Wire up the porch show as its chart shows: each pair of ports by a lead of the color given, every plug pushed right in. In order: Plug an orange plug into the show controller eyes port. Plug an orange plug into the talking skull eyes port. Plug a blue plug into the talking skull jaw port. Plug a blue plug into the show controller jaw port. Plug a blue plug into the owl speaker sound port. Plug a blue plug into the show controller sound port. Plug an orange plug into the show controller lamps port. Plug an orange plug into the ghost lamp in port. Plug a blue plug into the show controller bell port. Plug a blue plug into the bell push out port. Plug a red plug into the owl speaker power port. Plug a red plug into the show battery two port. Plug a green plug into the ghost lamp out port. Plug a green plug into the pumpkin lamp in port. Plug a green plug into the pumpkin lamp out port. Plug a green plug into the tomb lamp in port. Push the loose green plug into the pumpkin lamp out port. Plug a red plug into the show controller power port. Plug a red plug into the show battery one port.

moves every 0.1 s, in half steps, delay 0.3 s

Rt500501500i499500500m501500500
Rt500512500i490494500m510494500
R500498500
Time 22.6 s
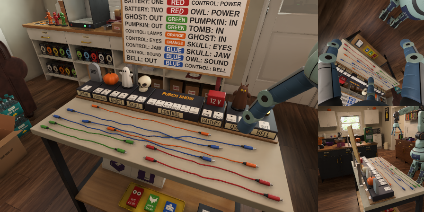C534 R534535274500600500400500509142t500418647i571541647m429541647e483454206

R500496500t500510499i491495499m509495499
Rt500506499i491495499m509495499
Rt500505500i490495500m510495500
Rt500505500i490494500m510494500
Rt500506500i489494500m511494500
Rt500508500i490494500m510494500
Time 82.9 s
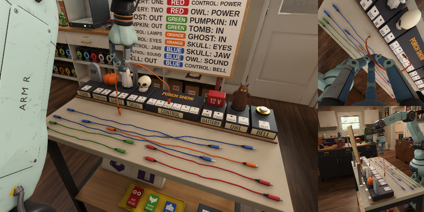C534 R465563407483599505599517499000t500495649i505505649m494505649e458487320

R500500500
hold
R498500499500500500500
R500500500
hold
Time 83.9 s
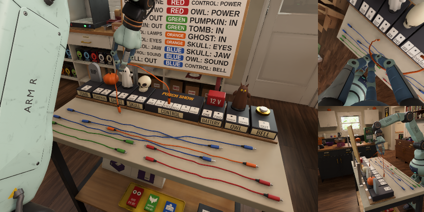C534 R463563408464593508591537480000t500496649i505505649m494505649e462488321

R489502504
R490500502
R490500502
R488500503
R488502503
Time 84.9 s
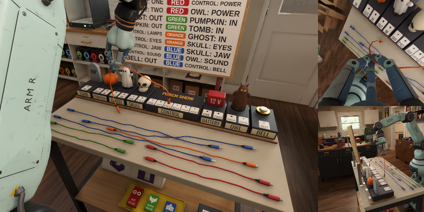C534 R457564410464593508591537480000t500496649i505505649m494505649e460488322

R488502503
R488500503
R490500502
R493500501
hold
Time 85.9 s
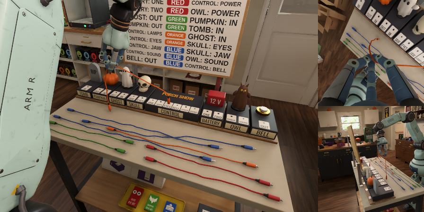C534 R453564411464593508591537480000t500496648i505505649m494505649e459488323

hold
hold
R500502500
R495516502
R492534503
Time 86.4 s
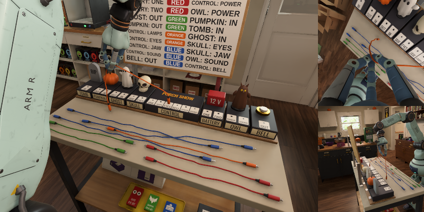C534 R453564411464593508591537480000t500496648i505505649m494505649e459488323

R506546496
R527550488
R541550481
R546548479
R544550480
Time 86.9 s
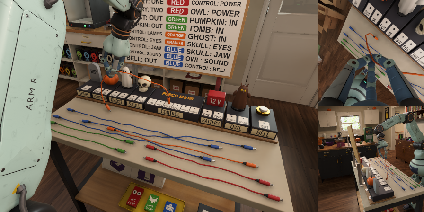C534 R453572411464593508591537480000t500496648i505505649m494505649e459489324

R540554483
R539556482
R536556483
R528560486
R521564487
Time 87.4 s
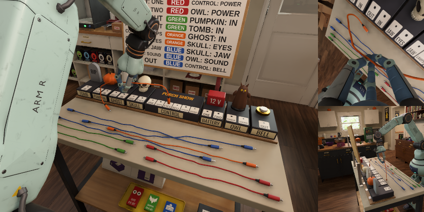C534 R465586405463593508590538480000t500496648i505505649m494505649e463491325

R509564495
R493564501
R471552511
R455536517
R455524517
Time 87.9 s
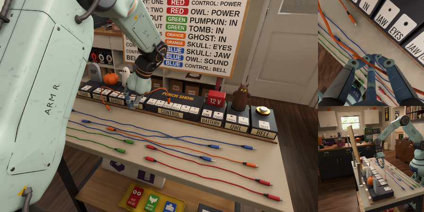C534 R470603402463593508591538480000t500496648i505505649m494505649e468496329

R462516516
R478508510
hold
hold
hold
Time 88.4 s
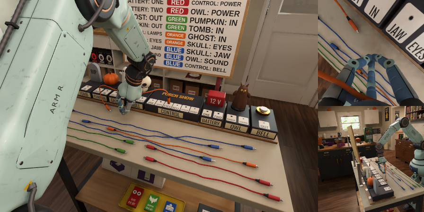C534 R460612407464593508591537480000t500496648i505505649m494505649e465500335

hold
hold
hold
hold
hold
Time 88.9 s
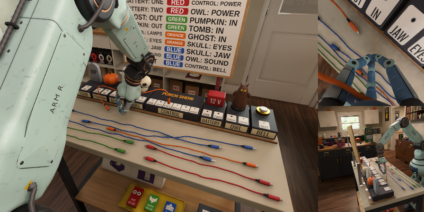C534 R460612407464593508591537480000t500496648i505505649m494505649e465500335

hold
hold
hold
hold
hold
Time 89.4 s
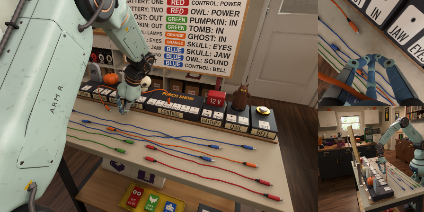C534 R460612407464593508591537480000t500496648i505505649m494505649e465500335

hold
hold
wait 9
R482488507
R460474515
R445464520
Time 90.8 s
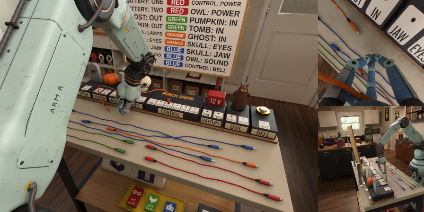C534 R460612407464593508591537480000t500496648i505505649m494505649e465500335

R440462522
R439466525
R437472529
R432478531
R434478530
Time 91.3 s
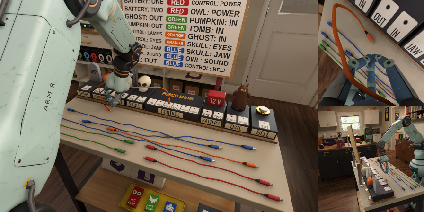C534 R448604411464593508591537480000t500496648i505505649m494505649e460498335

R446464522
R459448513
R474438504
R484434497
R489442495
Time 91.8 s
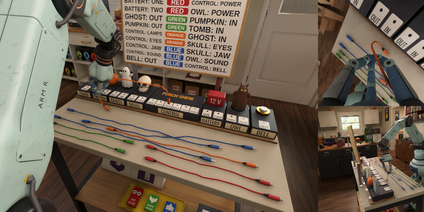C534 R431595419464593508591537480000t500496648i505505649m494505649e453499336

R493454497
R496474498
hold
hold
hold
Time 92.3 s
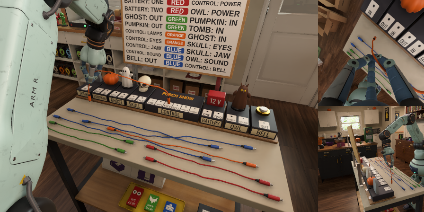C534 R428580418464593509591537480000t500496648i505505649m494505649e451494331

hold
hold
hold
hold
hold
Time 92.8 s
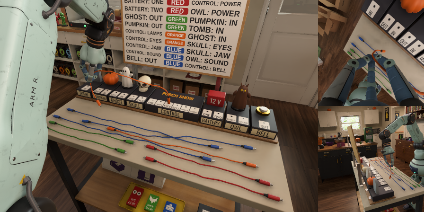C534 R428580418464593508591537480000t500496648i505505649m494505649e451494331

hold
hold
hold
hold
hold
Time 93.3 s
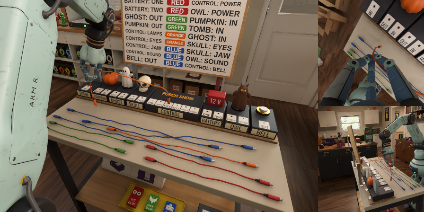C534 R428580418464593508591537480000t500496648i505505649m494505649e451494331

hold
hold
hold
hold
hold
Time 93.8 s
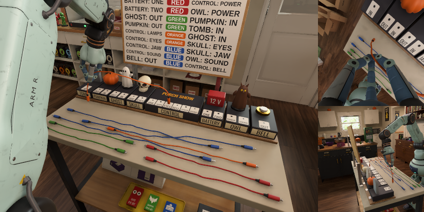C534 R428580418464593508591537480000t500496648i505505649m494505649e451494331

hold
hold
hold
hold
hold
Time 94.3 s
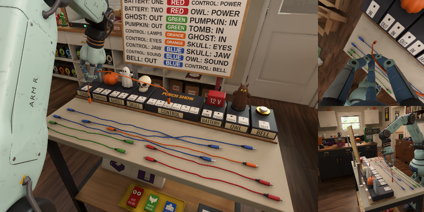C534 R428580418464593508591537480000t500496648i505505649m494505649e451494331

hold
hold
hold
hold
hold
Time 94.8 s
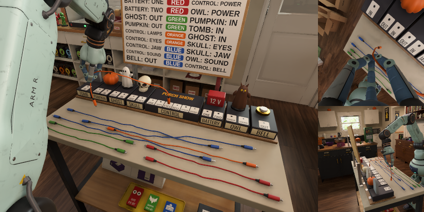C534 R428580418464593508591537480000t500496648i505505649m494505649e451494331

hold
hold
hold
hold
hold
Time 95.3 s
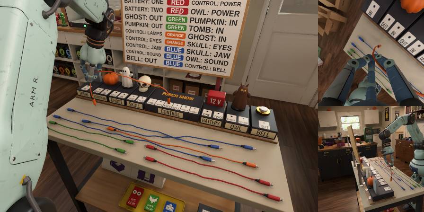C534 R428580418464593508591537480000t500496648i505505649m494505649e451494331

hold
hold
hold
hold
hold
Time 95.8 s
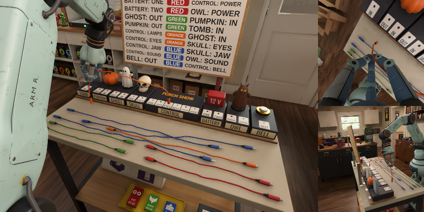C534 R428580418464593508591537480000t500496648i505505649m494505649e451494331

hold
hold
hold
hold
hold
